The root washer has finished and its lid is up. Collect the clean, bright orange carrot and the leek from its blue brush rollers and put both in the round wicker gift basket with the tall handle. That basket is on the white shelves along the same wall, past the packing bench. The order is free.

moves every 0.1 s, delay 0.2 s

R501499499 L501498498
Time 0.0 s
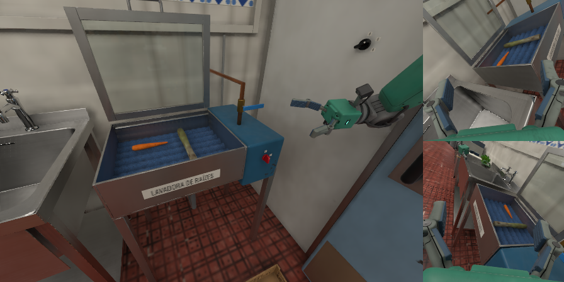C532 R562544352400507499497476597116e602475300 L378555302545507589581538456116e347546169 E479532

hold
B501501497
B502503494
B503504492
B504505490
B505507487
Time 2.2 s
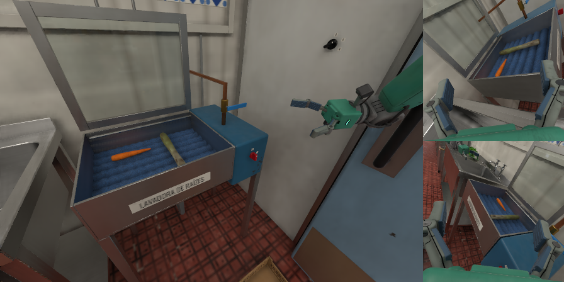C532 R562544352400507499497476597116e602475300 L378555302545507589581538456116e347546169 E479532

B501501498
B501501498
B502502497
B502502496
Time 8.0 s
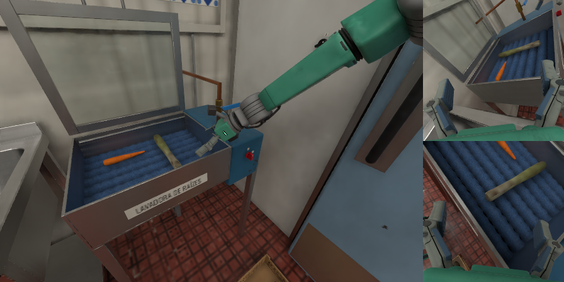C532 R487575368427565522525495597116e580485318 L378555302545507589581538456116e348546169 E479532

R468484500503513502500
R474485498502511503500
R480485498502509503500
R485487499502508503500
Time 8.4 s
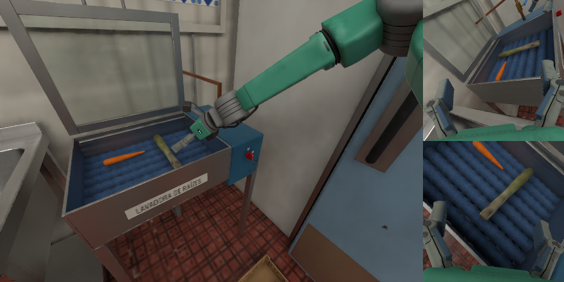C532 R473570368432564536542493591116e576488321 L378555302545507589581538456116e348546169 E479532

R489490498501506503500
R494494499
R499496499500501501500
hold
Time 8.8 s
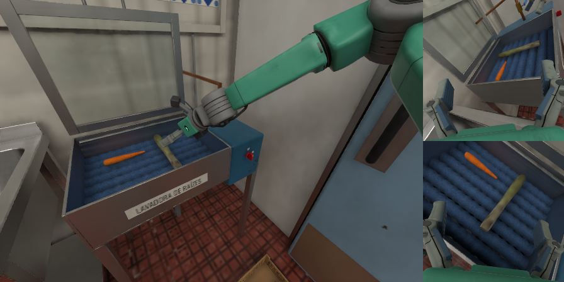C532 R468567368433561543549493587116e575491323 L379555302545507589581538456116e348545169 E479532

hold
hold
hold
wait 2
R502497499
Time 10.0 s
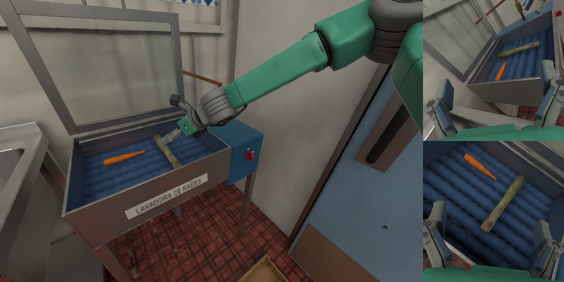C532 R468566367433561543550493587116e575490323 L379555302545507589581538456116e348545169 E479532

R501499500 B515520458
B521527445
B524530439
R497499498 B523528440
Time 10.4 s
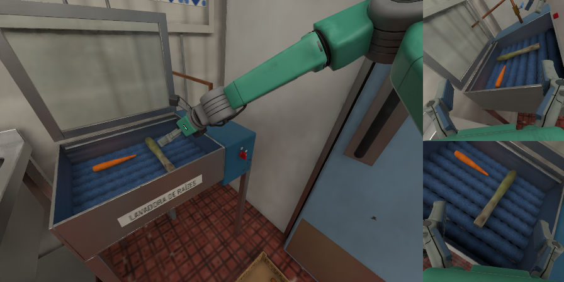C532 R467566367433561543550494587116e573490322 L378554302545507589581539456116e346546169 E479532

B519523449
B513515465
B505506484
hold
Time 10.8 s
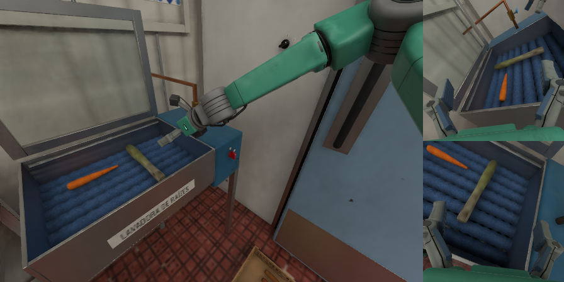C532 R469566367433561543549493587116e577490323 L379556302545507589581538456116e349545169 E479532

hold
hold
hold
hold
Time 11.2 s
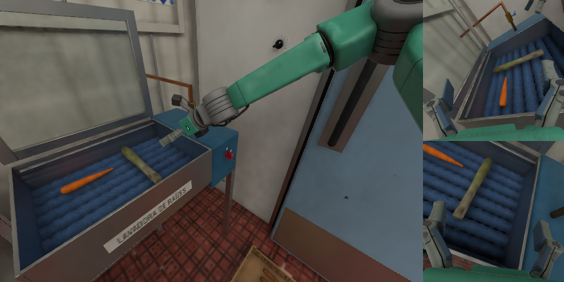C532 R469566368433561543550494587116e576491323 L379554302545507589581539456116e348545170 E479532

hold
hold
hold
hold
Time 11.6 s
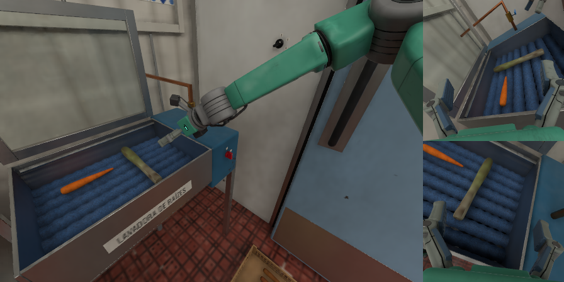C532 R468566367433561543549493587116e575490323 L378555302545507589581538456116e348546169 E479532

R501499499
R498500500 L501500501498500501500
R495501500500501500492 L500503505495500501492
R490503501500502501500 L499507512491501502500
R484506502499503501483 L499511518488502503484
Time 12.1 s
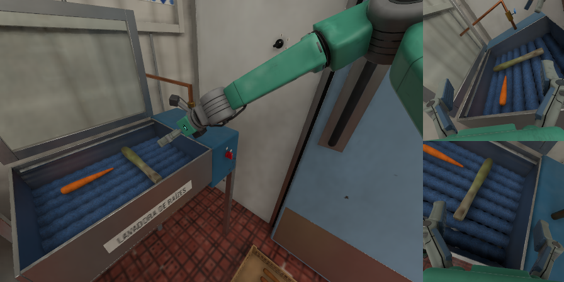C532 R467567368433561543550493586116e574491323 L378556303545510589581538455116e347543171 E479532

R478509504499504502500 L499515524485502504500
R472510504499505502478 L498519528482502504480
R468512504499506502500 L498520530480502504500
R466513504499506502492 L498519530480502504492
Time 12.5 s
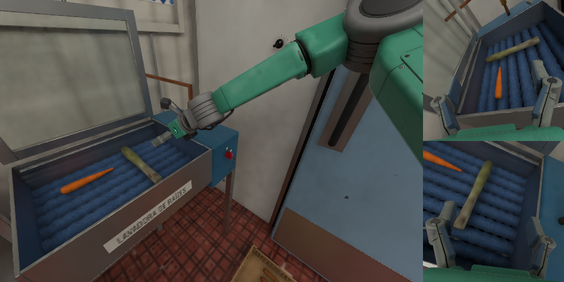C532 R458570369435560546555495584088e566496326 L377563313547530583578531445093e346525185 E479532

R466515505500506502500 L497519529481501505500
R468516505500506502495 L497520529481501505493
R470518504500505502500 L497521529481502505500
R472520503499504502500 L497522530482502505497
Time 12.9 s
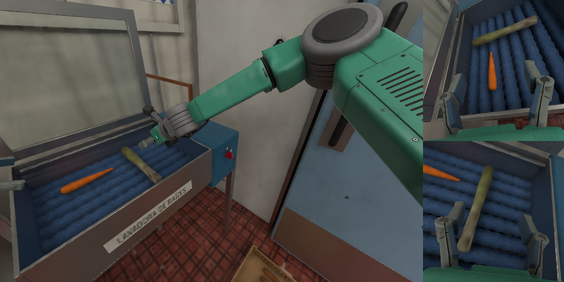C532 R444577371438560551562498579075e551504328 L375572325546554571575519437078e352507209 E479532

R476521503499504502500 L498525531483501504500
R479519503500503501500 L498527531485501504500
R484517502 L498527529487501503500
R488514501501501501500 L497524526490501503500
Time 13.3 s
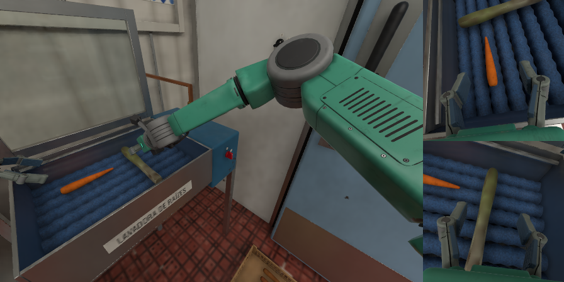C532 R433586373439559553566500575075e540514328 L374582338545571554572506431075e362503234 E479532

R493509500500501501500 L498518518493501502500
R496504500 L500511511496500502500
R498501498 L500504504
L501499501
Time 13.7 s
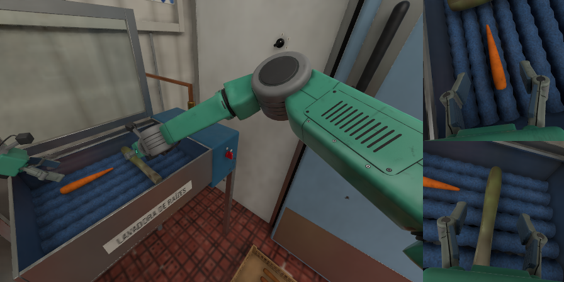C532 R428591373440559554567500575076e535519328 L373591346544578544571500430075e369508248 E479532

R502498499
hold
hold
hold
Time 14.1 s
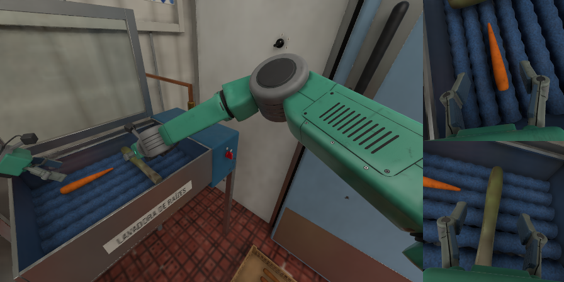C532 R428591373440559554567500575075e535519328 L373591347543579544571500430075e369509249 E479532

L501497498
L502496497
hold
hold
hold
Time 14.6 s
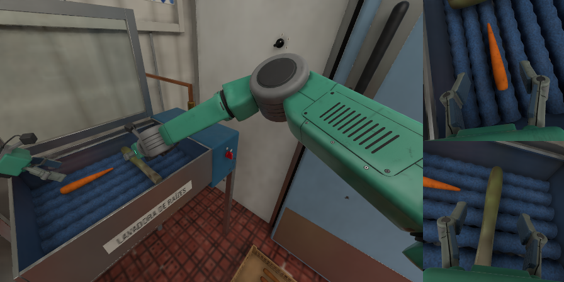C532 R428591373440559554567500575075e535519328 L373591346543579544571500430075e369508249 E479532

R498505502 L504505503499500500500
R495513505 L508513506499499500500
R490525509 L513525511499498500500
R487532512500501500500 L515532514500497500500
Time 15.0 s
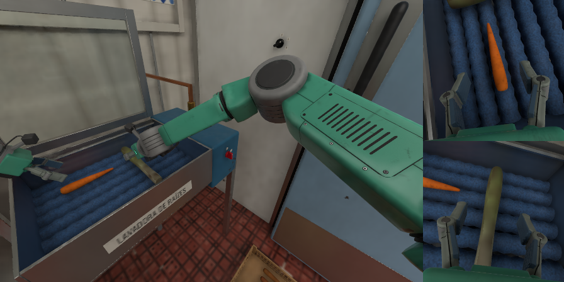C532 R427594374440559554567500575075e533521328 L374594348543579544572500430075e370510251 E479532

R489533510 L514534513
R493528506 L509529508
R498519502 L505519503
R500511499 L503511500
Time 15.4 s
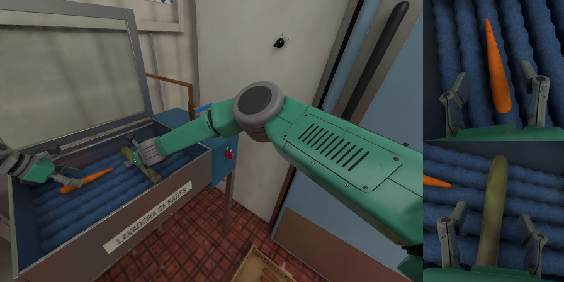C532 R422607379440559554567500574075e527533326 L379607352542579544573499432075e372518257 E479532

R502504499 L501504499500499501500
hold
hold
R502499499501500500460 L501499499500500500460
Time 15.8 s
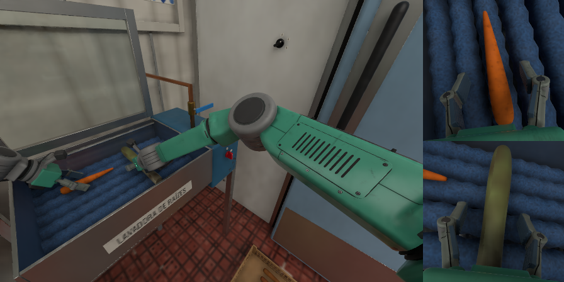C532 R422610379440559554567500574076e526537326 L379611353541579545574500433075e372520258 E479532

R502499499501500501460 L501499499500500500460
R502499499500500501460 L501499499500500500460
L502499499500500500460
R501499500501500501460 L502499499500500500460
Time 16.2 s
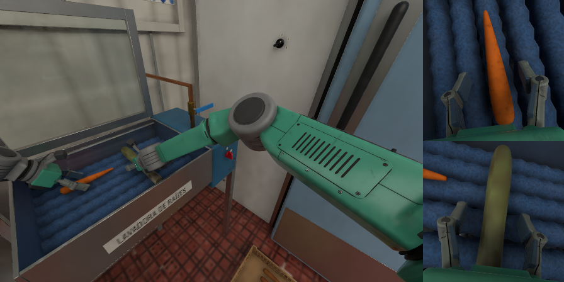C532 R422610379440559554567500574068e526536327 L379611353541579545574500433051e372520258 E479532

R501499500501500501460 L501497499500500500468
R501499500501500501490
R501499500501500501490
R501499500501500501490
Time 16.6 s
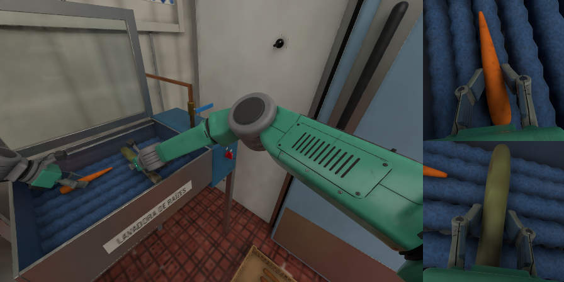C532 R422610379441559554567500574036e525536326 L379611353542579545574500432023e372521258 E479532

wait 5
R502494499 L500494500
R503488498501499502500 L500489499501499500500
R505474497 L502480496
R508462494e504469499 L504471493
R509451492e506460497 L505461491
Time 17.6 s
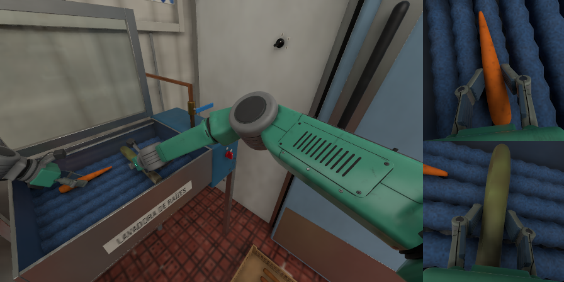C532 R422608378439558554567500574036e528534327 L379609352541579546574500433023e372518256 E479532

R511447491 L505456490
R515447490 L505452489e501473486
R520451489 L506452489
R530460488500501500500 L509455487501498500500
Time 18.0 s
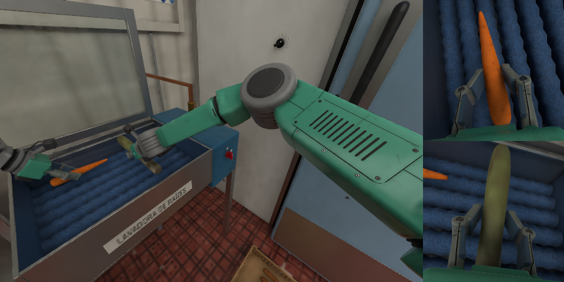C532 R425589376439558554567500575036e534516326 L380594349541579546575500433023e372505251 E479532

R540471488 L512462485502495499500
R549480488500501500500 L516470482503491498500
R554485487500502500500 L520477481504488498500
R556487486 L522482479505486498500
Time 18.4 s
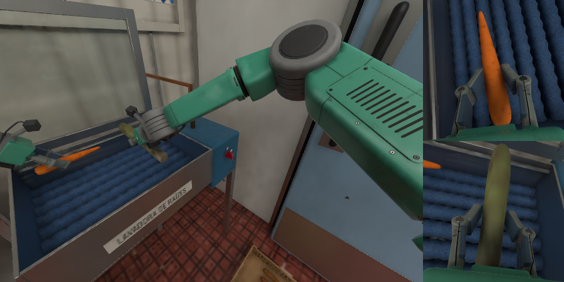C532 R438574371439558555567500574036e549504327 L383577344539577550578501437023e374492241 E479532

R556487486500502500500 L523484478506485498500
R556487487500502500500 L523485477506485497500
R556487486500502500500 L523485478506485497500
R556487486500502500500e549488489 L522485478506485498500
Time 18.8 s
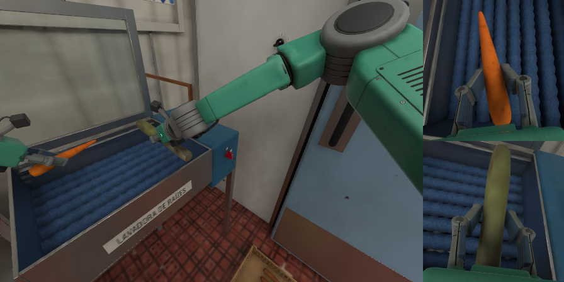C532 R460569366441557557569500572036e571498327 L392571336530572563589503454023e375482230 E479532

R556488486500502499500e549490486 L523484478506484498500
R556488487500502499500e551493483 L523484478506484498500
R556488487500502500500e553497481 L523485478506485498500
R553488488500502500500 L521486480506486498500
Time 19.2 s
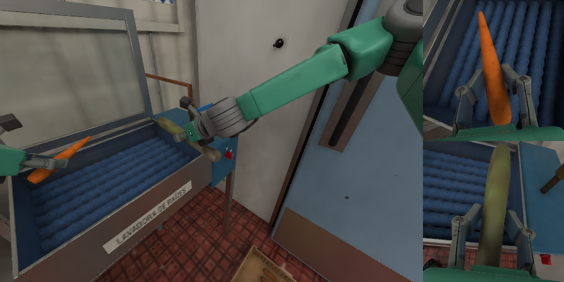C532 R482564360442557558571500570036e592495322 L400565327517565574597502475023e377475221 E479532

R548489488500502500500 L519488483505488498500
R536492491 L513491487503491498500
R524494494 L508494491502495499500
R511497497499501499500 L503496496501497500500
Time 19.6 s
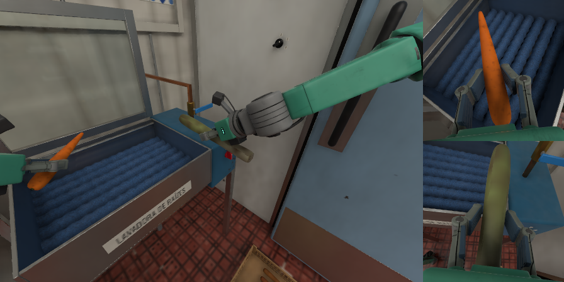C532 R502560356443556560573500569036e611495313 L408560320504559581600501494023e380472217 E479532

hold
L499499499
hold
hold
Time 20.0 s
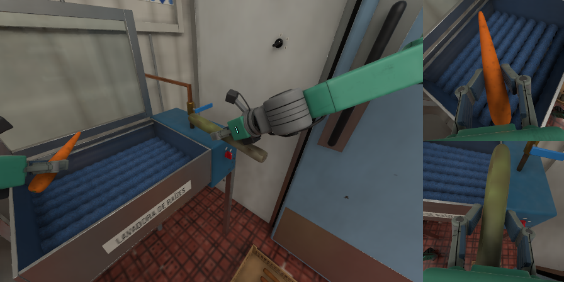C532 R506559355444557560573500568036e614495311 L409559318501558582600500498023e381471217 E479532

hold
hold
R499498499 L499498499
hold
hold
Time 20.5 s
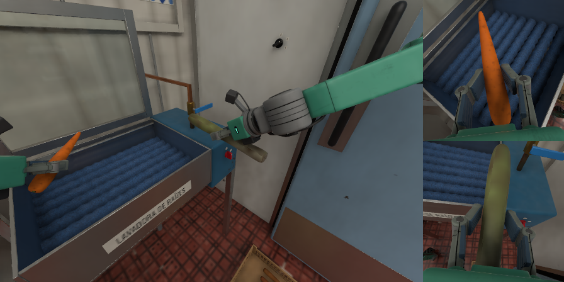C532 R506559355444557560573500568036e614495311 L409559318501558582600500498023e380471217 E479532

hold
R500497498
R500495498 L500496499
R500491498e500495501 L500492499e501494502
R500487499e499490502 L500487498e500488503
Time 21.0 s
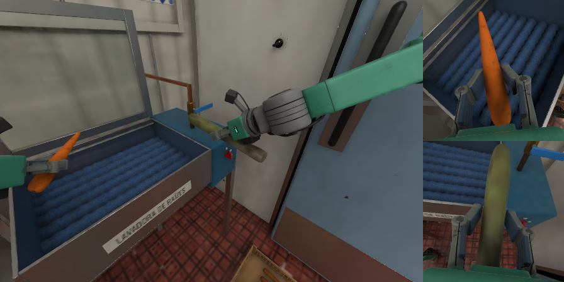C532 R506559355444557560573500568036e613494311 L409559318501558582600500498023e381471217 E479532

R500482499e499484502 L500482498501500500500e499483504
R500478499e499480501 L500479498e500480503
R500473498e499476499 L500474499e501477501
R500469498e499473497 L500470499e504474498
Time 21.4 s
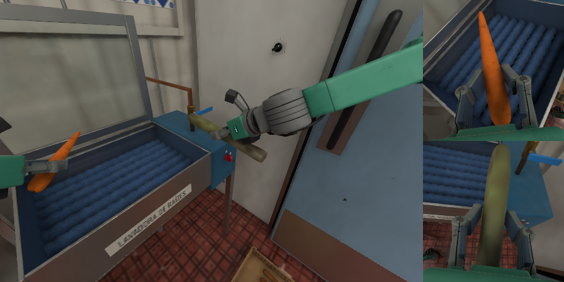C532 R506559355444557560573500568036e614495311 L409559318501557582600500498023e381471217 E479532

R500472498e499475498 L500472499e503476499
R501476499e499479500 L500476498e501479501
R501479500e499481502 L500479499e499481503
R500478499e499480502 L500478499e499480503
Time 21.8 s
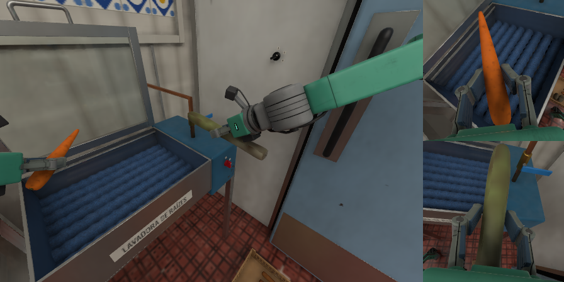C532 R506557355444557560573500568036e614493311 L409557318501557582600500498023e382470216 E479532

R500476498e498478501 L500476499e500479502
R500476498e499478501 L500476498e500479502
R500476498e499478501 L500476498e500479502
R500477499e499479502 L500478498e499479503
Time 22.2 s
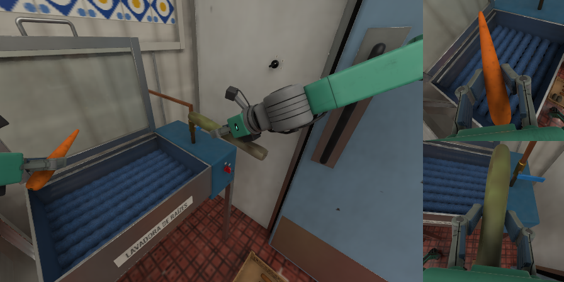C532 R506557355444557560573500568036e614494310 L409557318501557582600500498023e382470216 E479532

R500476499e499478501 L500477499e499479503
R500477499e499478501 L500477499e499479503
R500476498e499478501 L500476499e500479502
R500476498e499479501 L500477498e500479502
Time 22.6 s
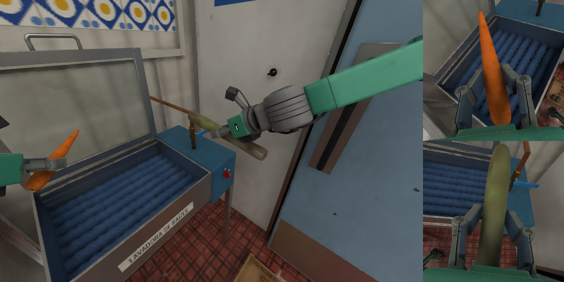C532 R506558355444557560573500568036e614494311 L409558318501557582600500498023e382470216 E479532

R500476498e499478501 L500477498e500479502
R500476499e498478501 L500476498e500479502
R500476499e498478501 L500476499e500479502
R500477499e499479501 L500477499e500479502
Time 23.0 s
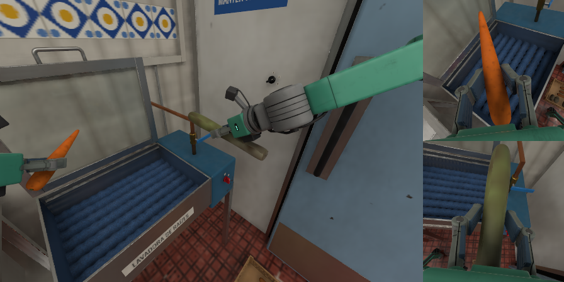C532 R506557355444557560573500568036e614494310 L409558318501557582600500498023e382470216 E479532

R500477498e499480501 L500478499e500480503
R500478498e499480502 L500479498e499481503
R500477498e499479501 L500478498e499480502
R500477498e498479501 L500477498e499480502
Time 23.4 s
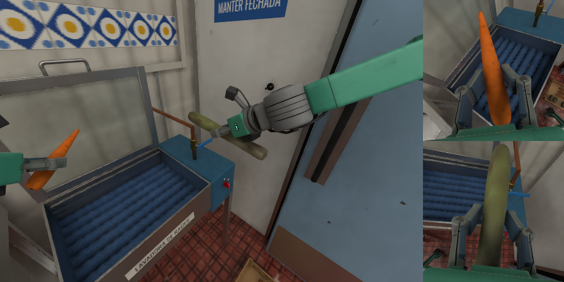C532 R506557355444557560573500568036e614494310 L409558318501557582600500498023e382470216 E479532

R500478498e498479502 L500477499e500480502
R500479499e498480502 L500479499e499481503
R500482499e498483504 L500482498e497483505
R500486499e498486505 L500487498e496487506
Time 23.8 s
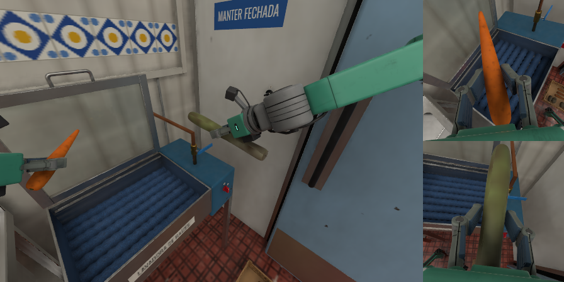C532 R506558355444557560573500568036e614495311 L409558318501557582600500498023e382471216 E479532

R500491498e498492504 L500492498e497493505
Re499498502
hold
hold
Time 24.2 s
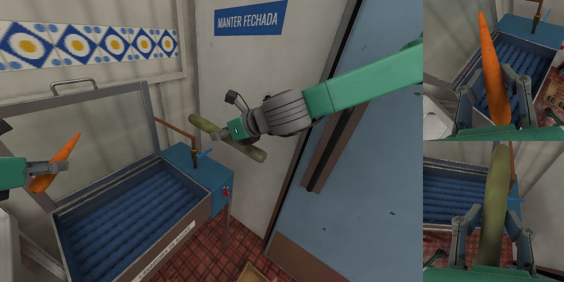C532 R506560355444557560573500568036e614495312 L409560318501557582600500498023e380471217 E479532

E505499
E521497
E547494
E579490
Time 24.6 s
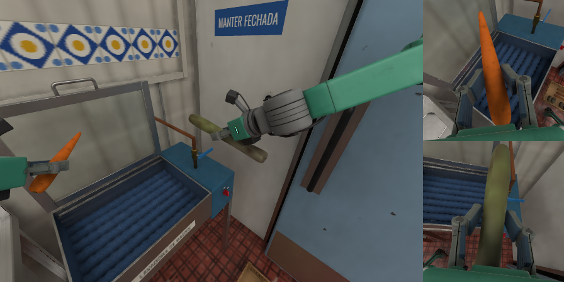C532 R508560354445557561575500567036e615495309 L411560320503557582600500496023e380471219 E480532

E610486
E636482
E656480
L499498499 E668478
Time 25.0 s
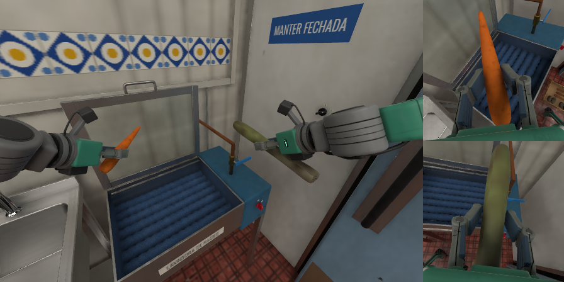C529 R556561341472557577594500534036e638496259 L452561346534557575591500459023e386472264 E503529

E672478
E667478
E654480
E633482
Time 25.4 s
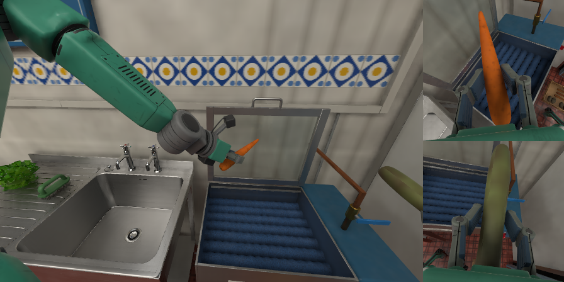C524 R617563278529557577594500465036e627499162 L541563348574557535543500410023e438475328 E543524

E606486
E574490
hold
hold
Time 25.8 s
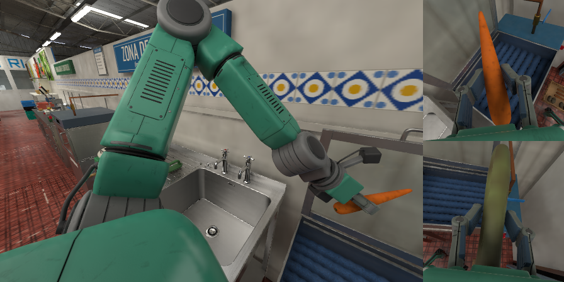C520 R628564220560557556568500427036e585500112 L591565317582557499498500400023e490476345 E569521

hold
hold
hold
hold
